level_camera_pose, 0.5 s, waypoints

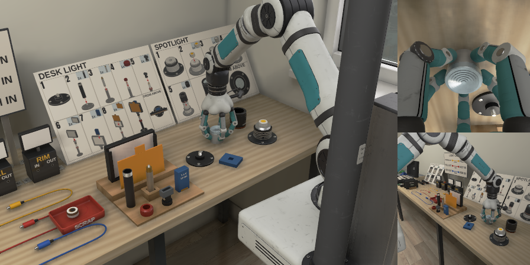R 49 724 1324, 0 100 0, -33 0 -95, 43, tips 0 -29 146, 27 -9 146, 17 24 146, -18 25 146, -28 -9 146. Base. Camera 753, -1 48 88, 100 2 0
R512681581500600500467500405043t500500500i500500500m500500500r500500500l500500500 B500500500

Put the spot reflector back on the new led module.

R512675581500600500467500405027t500514494i482506491m488484490r512483491l518506491
